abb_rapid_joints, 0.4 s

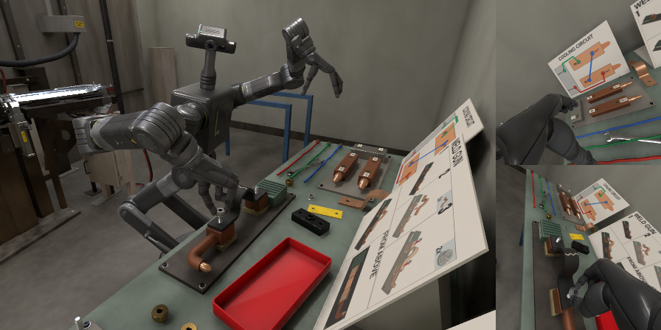R joints 74 107 -53 83 126 -81 -53, 334 -600 97, 0 0 -100, 84 55 1, 4, tips 15 34 124, 15 61 125, 7 45 62, -10 43 56, -22 42 51. L joints 119 3 -60 79 66 -114 66, 501 -44 267, 0 0 -100, -100 0 0, 96, tips 15 12 123, 21 -106 124, 4 -106 125, -13 -107 122, -28 -104 102. Torso joints 182. Base. Camera 538 -1095 437, -25 88 -40, 96 28 1
T_ROB_R: MoveAbsJ [74.1,107.3,-52.5,82.7,125.7,-81.4,-53.2], vmax, fine, tool0;
T_ROB_R: g_MoveTo 4.1;
T_ROB_R: Set_thumb [15.0,34.1,124.0];
T_ROB_R: Set_index [15.4,61.0,125.4];
T_ROB_R: Set_middle [6.7,45.4,62.4];
T_ROB_R: Set_ring [-10.4,42.6,56.0];
T_ROB_R: Set_little [-22.0,42.1,50.7];
T_ROB_L: MoveAbsJ [119.1,3.0,-59.7,79.3,65.6,-113.9,66.4], vmax, fine, tool0;
T_ROB_L: g_MoveTo 96.0;
T_ROB_L: Set_thumb [15.0,12.0,123.1];
T_ROB_L: Set_index [21.1,-105.6,124.2];
T_ROB_L: Set_middle [4.0,-106.2,125.3];
T_ROB_L: Set_ring [-12.5,-106.9,121.5];
T_ROB_L: Set_little [-28.1,-104.4,102.2];
Set_torso [182.3];
Set_base [0.0,0.0,0.0];

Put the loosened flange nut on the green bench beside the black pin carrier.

T_ROB_R: MoveAbsJ [73.6,106.8,-50.6,81.9,124.8,-82.9,-52.3], vmax, fine, tool0;
T_ROB_R: g_MoveTo 0.0;
T_ROB_R: Set_thumb [16.2,46.1,120.3];
T_ROB_R: Set_index [17.1,50.1,122.1];
T_ROB_R: Set_middle [6.6,44.5,62.8];
T_ROB_R: Set_ring [-10.6,42.8,55.9];
T_ROB_R: Set_little [-21.4,41.7,50.9];
T_ROB_L: MoveAbsJ [119.1,3.0,-59.7,79.2,65.6,-113.9,66.4], vmax, fine, tool0;
Set_base [-0.1,0.1,0.0];
